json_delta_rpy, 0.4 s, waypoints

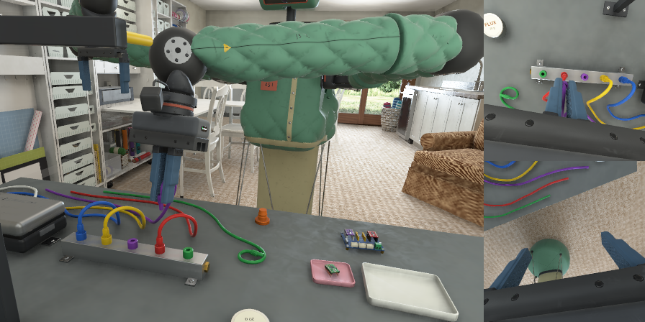R 650 -353 259, 0 0 -100, 0 -100 0, 110. L 924 -11 128, 27 0 -96, -1 -100 0, 8. Camera 1302 242 316, -91 -30 -28, -33 94 4

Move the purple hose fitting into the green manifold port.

{"right": {"position": {"x": 1.1, "y": 0.1, "z": -0.6}, "rotation": {"roll": 0.0, "pitch": 0.1, "yaw": 0.1}}, "left": {"position": {"x": -5.1, "y": 40.8, "z": -47.8}, "rotation": {"roll": 0.1, "pitch": 0.3, "yaw": 20.8}, "grip": 0.00}}
